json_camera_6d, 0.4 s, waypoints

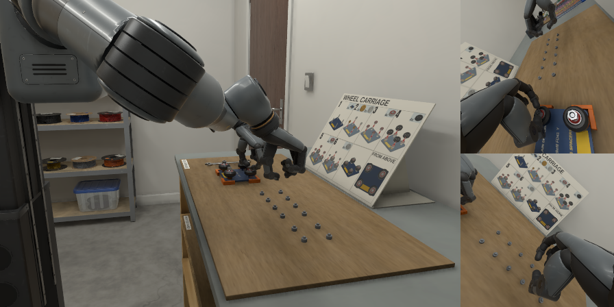R 123 60 799, 0 97 23, 93 -8 37, 8, tips 17 29 108, 25 64 109, 6 43 75, -13 40 66. L 67 47 1071, -1 97 24, -75 -17 64, 5, tips 17 -31 107, 25 -60 109, 6 -44 65, -13 -41 58. Base. Camera 1243, 0 -97 -23
{"right": {"position": [0.123, 0.060, 0.799], "rotation": [-0.378, -0.215, 0.901, 0.926, -0.084, 0.368], "gripper": 0.008, "thumb": [0.017, 0.029, 0.108], "index": [0.025, 0.064, 0.109], "middle": [0.006, 0.043, 0.075], "ring": [-0.013, 0.040, 0.066]}, "left": {"position": [0.067, 0.047, 1.071], "rotation": [-0.664, 0.178, -0.726, -0.748, -0.166, 0.643], "gripper": 0.005, "thumb": [0.017, -0.031, 0.107], "index": [0.025, -0.060, 0.109], "middle": [0.006, -0.044, 0.065], "ring": [-0.013, -0.041, 0.058]}, "base": [0.000, 0.000, 0.000]}

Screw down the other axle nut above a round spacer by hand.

{"right": {"position": [0.123, 0.060, 0.799], "rotation": [-0.378, -0.215, 0.901, 0.926, -0.085, 0.368], "gripper": 0.009, "thumb": [0.017, 0.028, 0.108], "index": [0.025, 0.064, 0.109], "middle": [0.006, 0.043, 0.075], "ring": [-0.013, 0.040, 0.067]}, "left": {"position": [0.066, 0.046, 1.072], "rotation": [0.151, 0.237, -0.960, -0.989, 0.033, -0.147], "gripper": 0.006, "thumb": [0.017, -0.031, 0.107], "index": [0.025, -0.062, 0.109], "middle": [0.006, -0.043, 0.073], "ring": [-0.013, -0.040, 0.064]}, "base": [0.000, 0.000, 0.000]}
